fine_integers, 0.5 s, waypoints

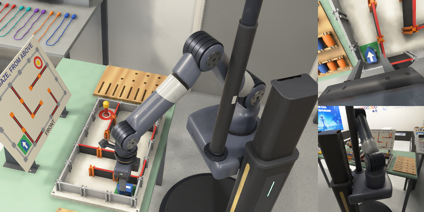R -81 504 72, -1 0 -100, 85 -53 -1, 52. Base. Camera -840 743 1168, 67 -30 -68, -35 -94 7
-8057,50446,7217,-27431,-15202,81,5218,0,0,0

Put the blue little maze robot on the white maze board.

-8140,50131,9939,-27472,-15262,23,6530,4,-5,0
